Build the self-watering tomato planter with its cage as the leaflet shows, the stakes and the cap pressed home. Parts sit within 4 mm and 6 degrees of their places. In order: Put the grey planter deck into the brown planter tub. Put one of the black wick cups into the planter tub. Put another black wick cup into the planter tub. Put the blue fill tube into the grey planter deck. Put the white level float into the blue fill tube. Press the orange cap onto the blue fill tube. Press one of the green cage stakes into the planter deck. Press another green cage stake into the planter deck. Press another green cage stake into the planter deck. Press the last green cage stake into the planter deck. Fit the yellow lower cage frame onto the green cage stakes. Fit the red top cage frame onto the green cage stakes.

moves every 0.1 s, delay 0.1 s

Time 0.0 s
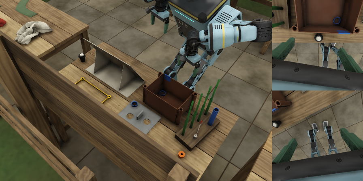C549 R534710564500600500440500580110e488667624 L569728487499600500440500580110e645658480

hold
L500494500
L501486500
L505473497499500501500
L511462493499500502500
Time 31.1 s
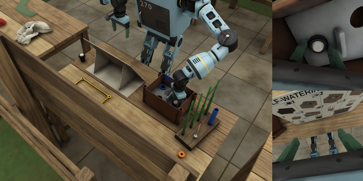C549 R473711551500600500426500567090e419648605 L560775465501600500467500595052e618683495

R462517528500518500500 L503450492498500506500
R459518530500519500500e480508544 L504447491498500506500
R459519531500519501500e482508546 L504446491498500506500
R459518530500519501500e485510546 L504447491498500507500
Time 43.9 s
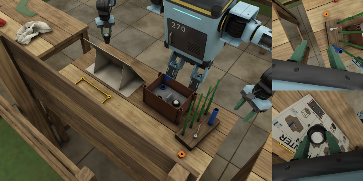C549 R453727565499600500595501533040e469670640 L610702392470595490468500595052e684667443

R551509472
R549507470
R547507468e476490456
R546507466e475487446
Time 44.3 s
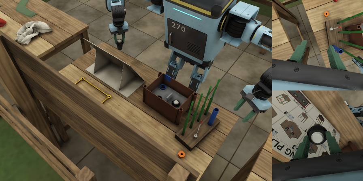C549 R474730553500600501595500532040e461668630 L610703392470595491468500595052e684667443

R544507463e477487436
R543508461499501499500e481491430
R541507458
R538507458
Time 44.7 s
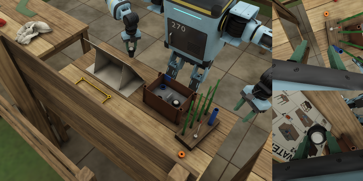C549 R492733537500600500595500531040e451663603 L610703391471595491468500595052e684666443

R537506456
R535506454500501500500e508500428
R533506452e514501432
R531507452e518503439
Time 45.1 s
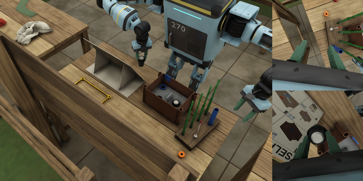C549 R508736518500600501595500530040e452663571 L610703392470595490468500595052e684667443

R530506453e522505445
R530506453e525507449
R530507453499501500500e528508453
R530510453e530510456
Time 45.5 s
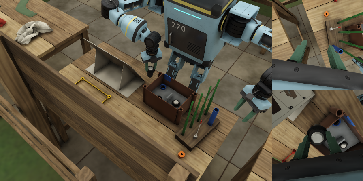C549 R519738500500600501595500530040e461665546 L610703392470595490468500595052e684666443

R528518456e530514461
R524528462e530520468
R517538472e525525477
R510544482
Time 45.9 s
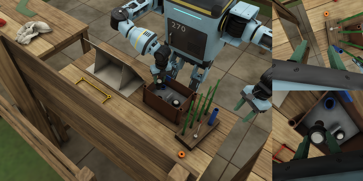C549 R531746481500600501596500529040e475672528 L610703391471595491468500595052e684667443

R504539493
R500526498499500500500
R499513500
R499505501
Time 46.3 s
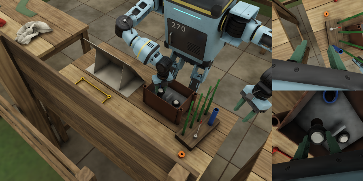C549 R534762476500600501596500529040e481681524 L610703392470595490468500595052e684667443

hold
hold
R498503503
R498507505501500500500
R498511505
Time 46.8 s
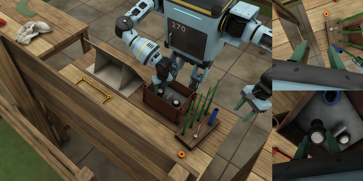C549 R533763477500600500596500529040e480682524 L610703391470595491468500595052e684666443

R499513502
R500516500
R501519500
R500521500
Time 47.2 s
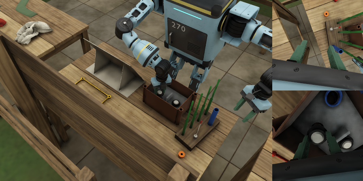C549 R533769478500600501596499529040e481685525 L610703392470595491468500595052e684667443

R500521500
R500517500
R500511500
R500505500
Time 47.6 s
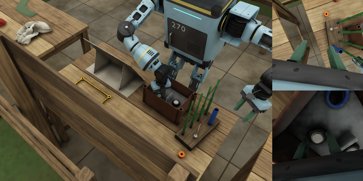C549 R533778478500600501596500529040e483691525 L610703392470595491468500595052e684667443

hold
hold
R500500500500500500512
hold
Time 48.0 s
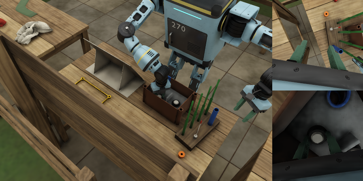C549 R533779478500600501596500529040e483691525 L610703392470595491468500595052e684666443

hold
hold
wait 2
R500491500 L499506507500503499494
R500480500 L499514516500507499500
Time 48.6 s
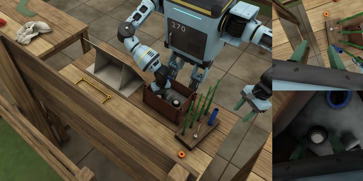C549 R533779478500600501596500529052e483692525 L610703392470595491469500595052e684667443

R500466500 L498524527500511498500
R500455500e491471500 L497532536500515496500
R498448500e490466501 L497536541500518496500
R496445501501498500500 L497538543500519496500
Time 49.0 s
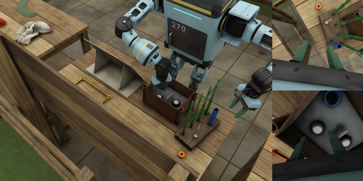C549 R533762478500600501596500529052e480683525 L609714404474596495487501599046e687667446

R489447504501496501500 L496539543501519496500
R481449507501493502500 L496538543501518496500
R471456511502488502500 L496537542500518496500
R463463514503485503500 L497535539500517497500
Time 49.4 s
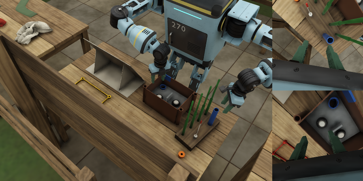C549 R527740480498600501593501537052e474669528 L607731423479598502514501599046e689669448

R458472516503483503500 L497527530500513497500
R455478517503482504500 L498518520500509498500
R454482517503482504500 L499508510
R454483517503481504500
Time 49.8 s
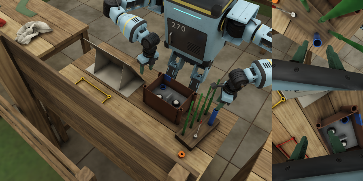C549 R509728487492600504580504560052e465660540 L606742434484599505531500595046e688671447

R454484517503481504500e485486531
R454483516503482504500
R454483516503482504500
R455484517503481504500
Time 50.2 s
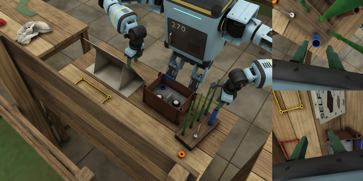C549 R489721495486599505561505579052e458655554 L606742435483598505531500595046e688671447

R455483517503481504500
R455482516503482504500 L500500500
R454483516503482504500
R454483516503481504500
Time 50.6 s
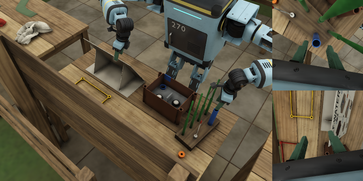C549 R472714501480598504539505592052e454652569 L606742434483598505531500595046e688671447

R454483516503481504500e497494530
R456483516503482504500
R456483516503482504500
R459485515502483504500
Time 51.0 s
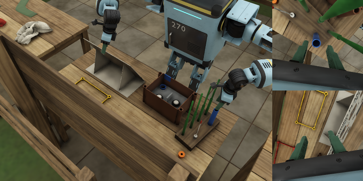C549 R453707508474596501512503599052e452650582 L606742434483598505531500595046e688671447

R468488511502487503500
R479492508502491502500
R490496503
R497498501
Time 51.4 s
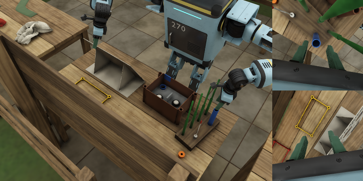C549 R438702514470595498492500600052e452651590 L606742434484599505531500595046e688671447

hold
hold
L501507500
L501516499501501500500
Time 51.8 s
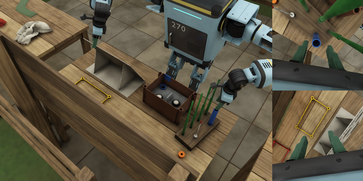C549 R438701514470595498492500600052e452651591 L606742434483598505531500595046e688671447

L501525499
L501530499
L501527500
L500519500
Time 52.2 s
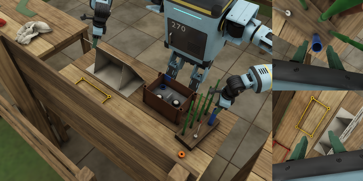C549 R438701514469595498492500600052e452651591 L607753434484598506532499595046e686673445

L500510500
hold
hold
hold
L500499499500500500476
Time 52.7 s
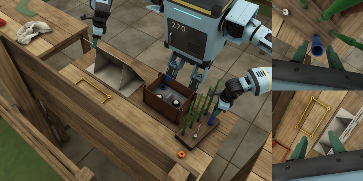C549 R438701514469595498492500600052e452651591 L607757434484598506532500595046e685674444

hold
L501499499
hold
hold
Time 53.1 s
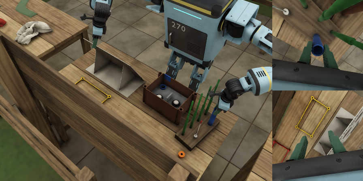C549 R438701514469595498492500600052e452651591 L607756434484598506532499595027e685674444

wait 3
L500491500
L500480500
R500500500 L500467499
L500456500
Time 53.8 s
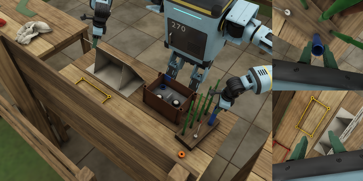C549 R438701513469595498492500600052e452651591 L607752433484598506532500595027e686673445

L500448500
L500446500
L500446499500499499500
L500446499
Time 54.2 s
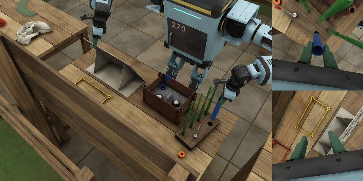C549 R438701513469595498492500600052e452651591 L607734434483598506532500595027e690669448

L499445499
L499445499
L499445499
L500446500
